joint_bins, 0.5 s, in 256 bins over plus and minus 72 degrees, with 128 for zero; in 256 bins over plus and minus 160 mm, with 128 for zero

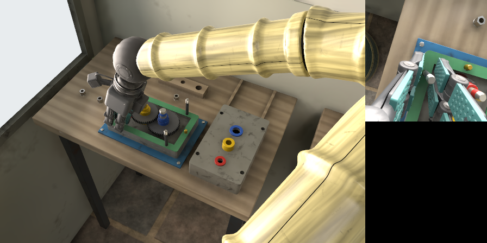R joints 124 38 53 124 -75 -44 -1, 611 -36 61, 9 33 -94, 97 -25 0, 18. Torso joints 537. Camera 116 -295 707, 62 12 -77, 20 -98 0

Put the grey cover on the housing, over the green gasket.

134 134 135 127 138 112 97 49 127
